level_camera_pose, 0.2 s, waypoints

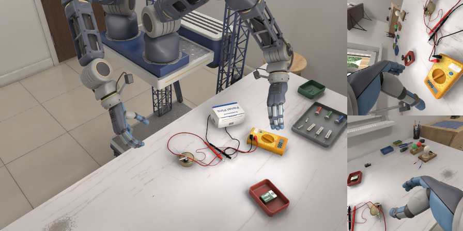R -96 629 647, 76 65 8, -21 35 -92, 58, tips 12 4 104, 20 75 105, 5 75 105, -9 34 55. L 339 663 747, 33 91 -25, 47 7 88, 81, tips 13 11 103, 17 -89 104, 3 -90 106, -10 -90 102. Camera 791, 0 66 76, 100 1 0
R476657412576565508479535408058t500500500i500500500m500500500r500500500 L585666437533591475547507588081t500500500i500500500m500500500r500500500

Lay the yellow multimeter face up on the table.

done
